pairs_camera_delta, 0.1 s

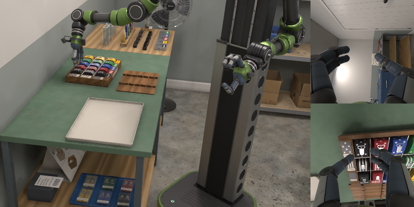R -417 -219 2082, -7 88 46, 12 -45 88, 39, tips 0 -29 145, 12 28 147, -12 28 147. L 245 -100 1365, -67 13 -73, -9 96 25, 55, tips 0 37 135, 12 -35 135, -12 -36 136. Base. Camera 845, 7 -89 -44

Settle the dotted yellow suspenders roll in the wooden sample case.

R: position x=+0 y=-11 z=-3 grip=+5 thumb thumb_x=+0 thumb_y=-4 thumb_z=+0 index index_x=+0 index_y=+4 index_z=+0 middle middle_x=+0 middle_y=+4 middle_z=-1 | L: grip=-1 thumb thumb_x=+0 thumb_y=+0 thumb_z=+0 index index_x=+0 index_y=+0 index_z=+0 middle middle_x=+0 middle_y=+0 middle_z=+0 | base forward=+0 left=+0 turn_left=+0.0
